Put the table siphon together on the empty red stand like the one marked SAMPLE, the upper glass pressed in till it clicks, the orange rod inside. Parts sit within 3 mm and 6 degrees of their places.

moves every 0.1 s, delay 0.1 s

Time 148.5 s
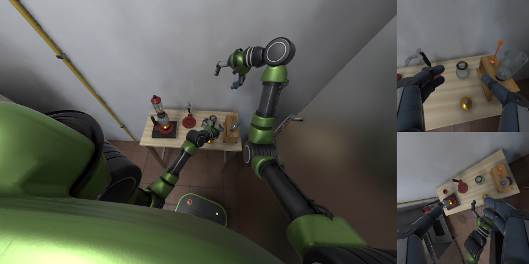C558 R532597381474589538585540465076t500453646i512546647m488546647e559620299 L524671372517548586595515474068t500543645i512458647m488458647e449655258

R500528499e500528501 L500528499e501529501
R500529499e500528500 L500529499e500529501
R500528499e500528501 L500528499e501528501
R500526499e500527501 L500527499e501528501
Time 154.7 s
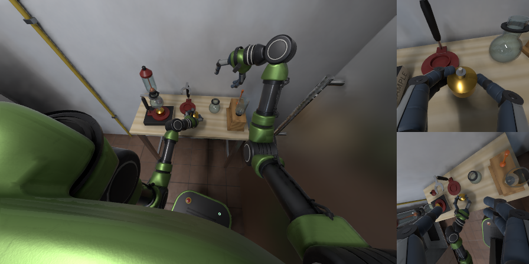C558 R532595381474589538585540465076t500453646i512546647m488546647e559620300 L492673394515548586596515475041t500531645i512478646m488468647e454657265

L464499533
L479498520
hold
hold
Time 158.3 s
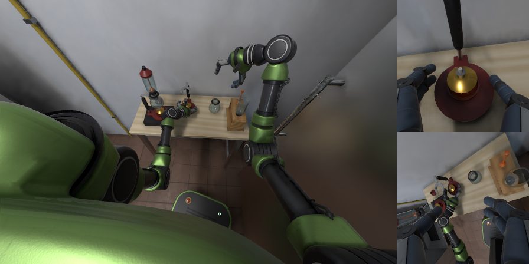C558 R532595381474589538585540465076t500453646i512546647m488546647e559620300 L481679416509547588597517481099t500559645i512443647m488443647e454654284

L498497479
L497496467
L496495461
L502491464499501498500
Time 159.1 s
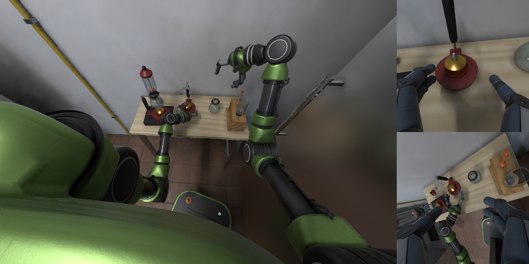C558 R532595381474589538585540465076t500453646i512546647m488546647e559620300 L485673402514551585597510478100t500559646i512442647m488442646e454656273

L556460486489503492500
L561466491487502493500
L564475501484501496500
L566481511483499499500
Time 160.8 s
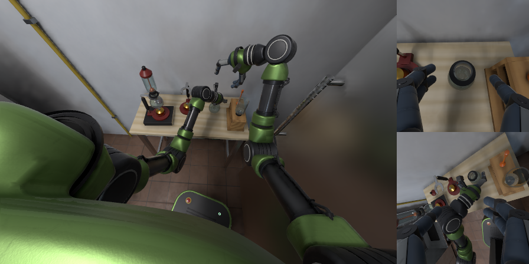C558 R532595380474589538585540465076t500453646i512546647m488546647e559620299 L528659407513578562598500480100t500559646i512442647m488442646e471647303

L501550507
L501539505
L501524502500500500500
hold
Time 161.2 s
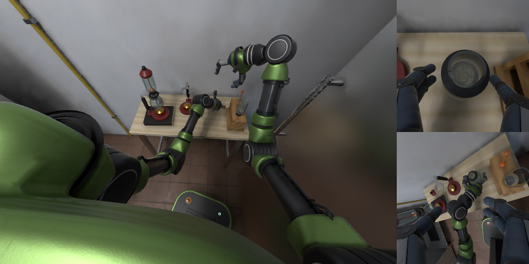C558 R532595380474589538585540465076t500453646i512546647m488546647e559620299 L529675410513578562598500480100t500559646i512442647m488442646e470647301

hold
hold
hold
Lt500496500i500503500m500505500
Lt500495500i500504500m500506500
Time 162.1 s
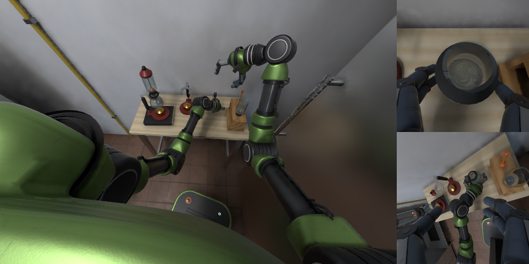C558 R532595380474589538585540465076t500453646i512546647m488546647e559620299 L529678410513578561598500480087t500553646i512447647m488450646e470647301

Lt500495500i500504500m500506500
Lt500495500i500505500m500506500
Lt500500499m500501500
Lt500501500i500505500
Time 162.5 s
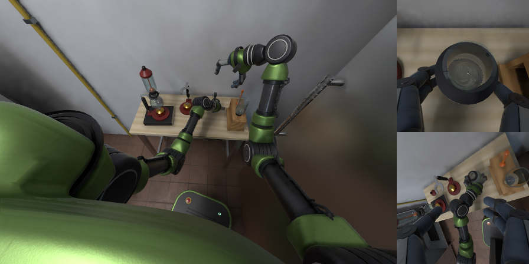C558 R532595380474589538585540465076t500453646i512546647m488546647e559620299 L529678410513578561598500480079t500549645i512452647m488454646e470647301

Li500505500
Li500505500
Li500505500
Lt500494500i500503500m500504500
Lt500485499i500509499m500511500
Lt500476498i500516498m500517499
L499498499t500476498i500518498m500518499
L497492497500499500500t500475497i500520497m500520498
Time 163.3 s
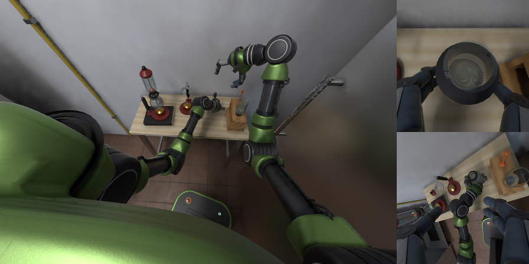C558 R532595380474589538585540465076t500453646i512546647m488546647e559620299 L529678410513578561598500480075t500548645i512457647m488456646e470647301

L493484494500498500500
L483477486500497500500
L471473476500497500500
L460471468500497500500
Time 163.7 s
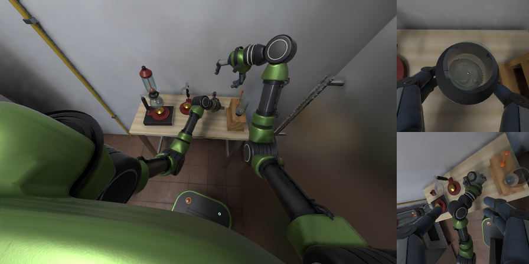C559 R532595380474589538585540465076t500453646i512546647m488546647e559620299 L527675409512578562598500481074t500547645i512457647m488456646e469648300

L452470465
L448471465
L445472467500500500500
L441476474500502500500
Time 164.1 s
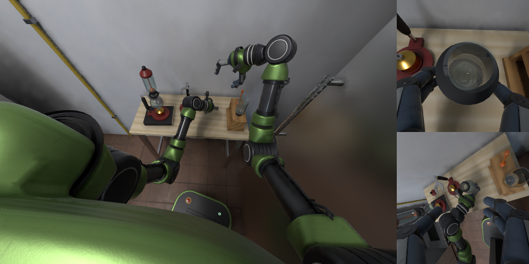C558 R532595380474589538585540465076t500453646i512546647m488546647e559620299 L514666399510578562599500484074t500547645i512457647m488456646e463652291

L437480483500503501500
L436484499
L439487514
L449490524500497500500
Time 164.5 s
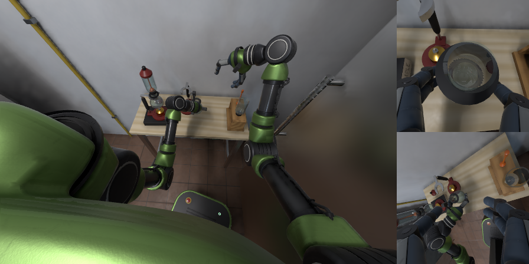C558 R532595381474589538585540465076t500453646i512546647m488546647e559620300 L495659393512578562598500481074t500547645i512457647m488456646e457654286

L460492526500494500500
L475494518
hold
hold
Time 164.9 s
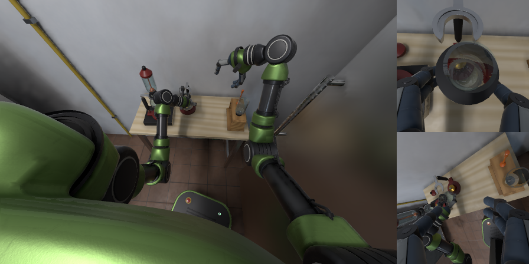C559 R532595381474589538585540465076t500453646i512546647m488546647e559620299 L481657400510578562599499485074t500547645i512457647m488456646e455653291

hold
hold
L501499499500499500500
hold
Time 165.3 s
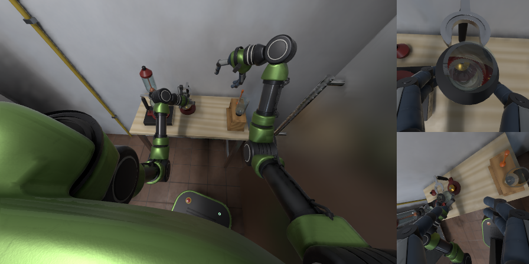C558 R532595380474589538585540465076t500453646i512546647m488546647e559620299 L479657401509578562599500486074t500547645i512457647m488456646e454652292

L501499499
L501498500
L501498506
L502499512
L502499519
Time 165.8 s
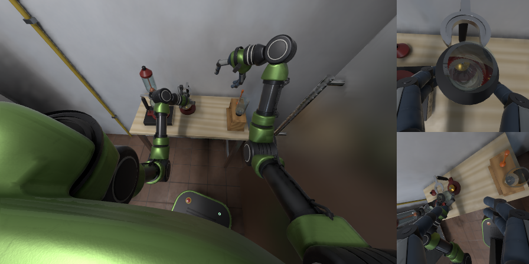C558 R532595380474589538585540465076t500453646i512546647m488546647e559620299 L479657402508578562599500487074t500547645i512457647m488456646e455652292

L503499523
L502498525
L502498526
L502498523
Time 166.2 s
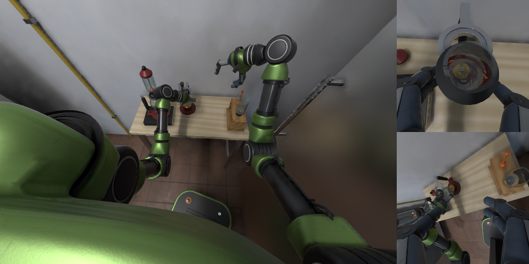C558 R532595380474589538585540465076t500453646i512546647m488546647e559620299 L480657409508578562599500487074t500547645i512457647m488456646e455650298

L502499519
L502501513
L501503507
L500504502
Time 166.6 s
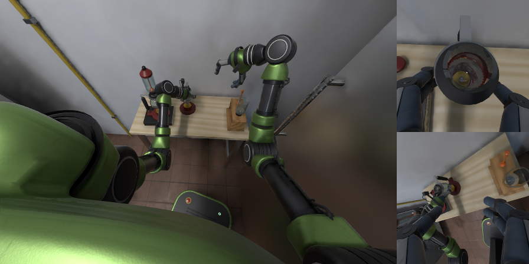C559 R532595380474589538585540465076t500453646i512546647m488546647e559620299 L480657416508578562599500487074t500547645i512457647m488456646e455648304

L500505500
hold
hold
hold
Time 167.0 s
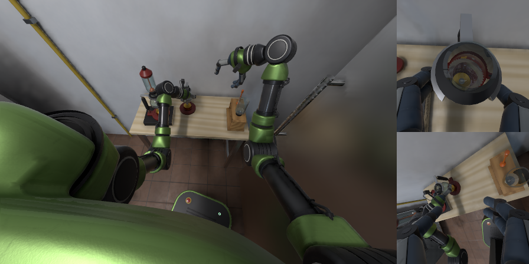C558 R532595380474589538585540465076t500453646i512546647m488546647e559620299 L480659417508578562599500487074t500547645i512457647m488456646e455648304

Lt500482499i500515499m500515499
Lt500494500i500505500m500505500
Lt500501500i500499500m500499500
Lt500502500i500498500m500498500
Lt500503500i500497500m500497500
Lt500504500i500496500m500496500
Lt500511500i500487500m500488500
Lt500512500i500484500m500486500
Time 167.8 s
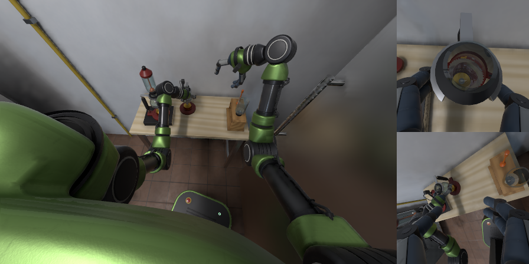C558 R532595380474589538585540465076t500453646i512546647m488546647e559620299 L480659417508578562599500487081t500551645i512454647m488452647e455648304

hold
Lt500504500
hold
hold
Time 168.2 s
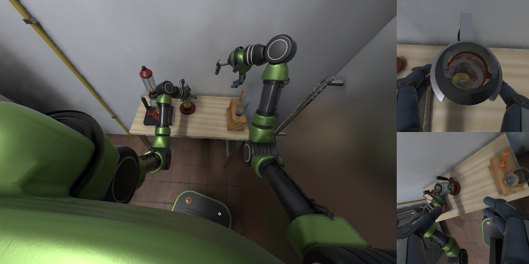C558 R532595380474589538585540465076t500453646i512546647m488546647e559620299 L480659417508578562599500487108t500563645i512438647m488439647e455648304

R503501498500501499500 L500499496
R514508494501501495500 L499497485
R526518490503501489500 L497495471
R538527486505500483500 L495493459500500499500
R544533484506500480500 L493490452499499498500
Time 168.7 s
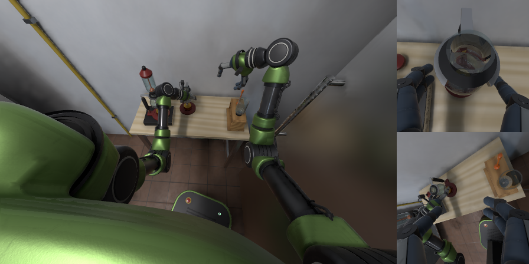C559 R537599379480590539587535465076t500453646i512546647m488546647e560621298 L480658412508578562599500487108t500563645i512438647m488439647e455649301

R545540482507499478500 L489480450496496496500
R544545481508497477500 L483469451494492493500
R541549481510495478500 L477457455492490490500
R537549482511493479500 L473449460491489489500
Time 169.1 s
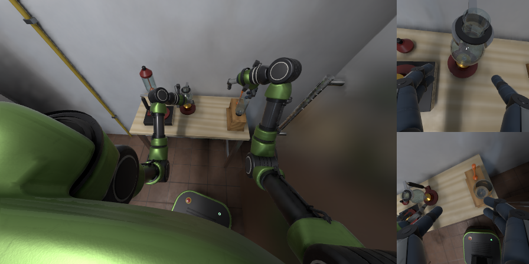C558 R551611374500589546594516469076t500453646i512546647m488546647e562630290 L476652397510580560600494492108t500563645i512438647m488439647e454653292

R530545487511492482500 L468445465491489488500
R523538494509492485500 L464443470491489488500
R514526498506494490500 L460443475491488487500
L456443479491488487500
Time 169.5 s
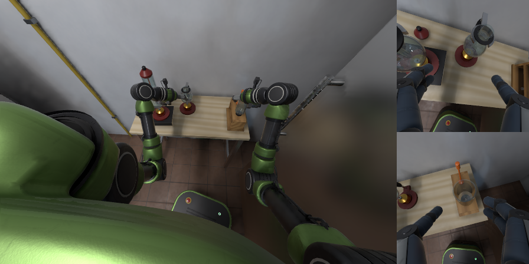C558 R560625371512581557598501478076t500453646i512546647m488546647e563641277 L466635386514583554598481505108t500563645i512438647m488439647e450652293

L452445483491487486500
L449446487491487485500
L447447491491487484500
L446448494491487484500
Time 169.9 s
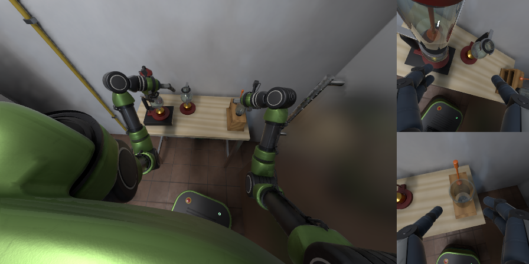C558 R562627371514580558598498480076t500453646i512546647m488546647e563643274 L452618381520585548592467520108t500563645i512438647m488439647e442648302

L446448498491487484500
L447449500492487484500
L447448503492487484500
L449449504493488484500
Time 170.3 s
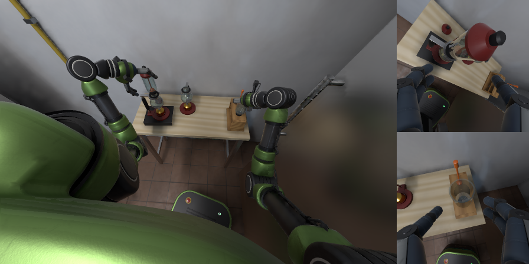C558 R562627371514580558598498480076t500453646i512546647m488546647e563643274 L435602381529585543581454536108t500563645i512438647m488439647e427639312

L453452505495489486500
L460458504496491489500
L473471502
hold
